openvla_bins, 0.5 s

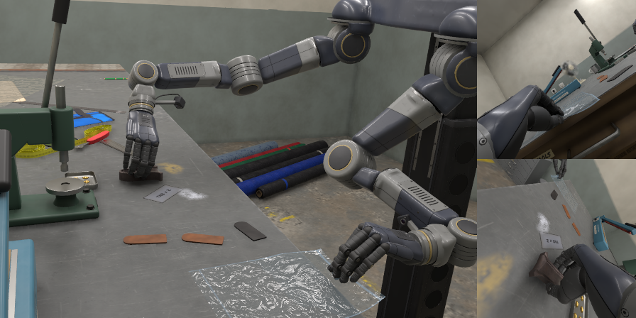R -238 27 1222, -28 94 22, 41 32 -85, 31, tips 17 24 124, 20 70 126, 4 69 125, -13 65 121, -28 66 109. L 170 188 858, -79 61 -2, 54 72 43, 0, tips 15 -41 125, 22 -51 126, 4 -50 125, -12 -47 122, -27 -49 109. Camera 463, 6 -94 -32

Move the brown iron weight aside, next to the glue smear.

131 95 150 128 128 128 41 128 129 128 128 128 128 128 128 128 128 128 128 128 128 128 100 62 93 127 122 127 0 128 128 128 128 128 128 128 128 128 128 128 128 128 128 128
